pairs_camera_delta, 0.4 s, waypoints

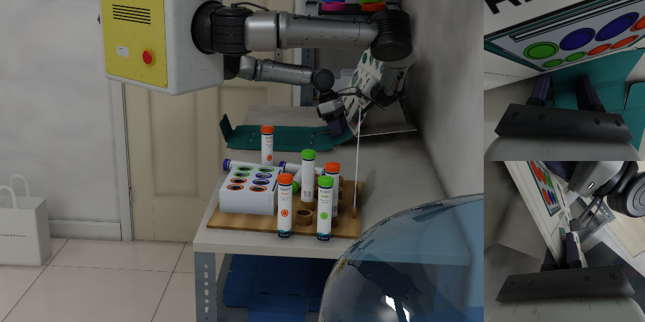R 403 -204 2092, -11 -2 99, -83 -54 -10, 10. L 320 -102 2197, 35 93 14, -43 29 -85, 46. Base. Camera 1528, 0 -94 -34

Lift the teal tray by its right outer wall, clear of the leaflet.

R: position x=-4 y=-1 z=+2 rotation rx=-0.3 ry=-0.7 rz=+1.2 grip=-10 | L: position x=+1 y=+11 z=-7 rotation rx=+1.1 ry=+0.6 rz=+0.7 grip=-1 | base forward=+0 left=+0 turn_left=+0.0
